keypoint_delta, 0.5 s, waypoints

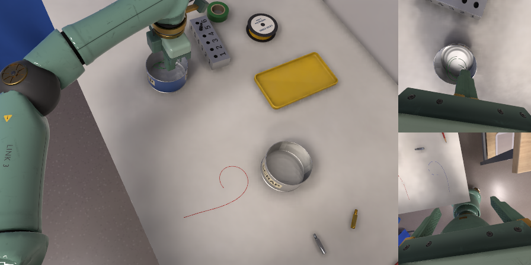R 200 462 -145, 0 100 0, 49 0 -87, 110. L -30 651 489, -1 100 0, 46 0 -89, 0. Base. Camera 732, 5 90 43, 100 -6 0

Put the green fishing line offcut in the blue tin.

R500500500 L500556501501500498497500506 B500500500
